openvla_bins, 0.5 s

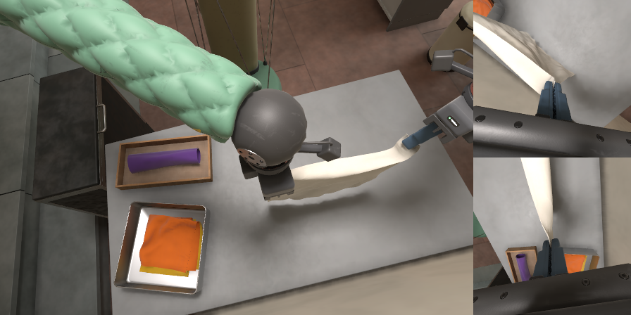R 64 38 494, 14 35 93, 22 90 -37, 2. L 331 -31 486, -23 41 88, 82 -41 40, 2. Base. Camera 830, -10 -35 -93

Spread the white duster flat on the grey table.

126 128 127 128 123 130 1 128 129 130 127 127 129 0 128 128 128
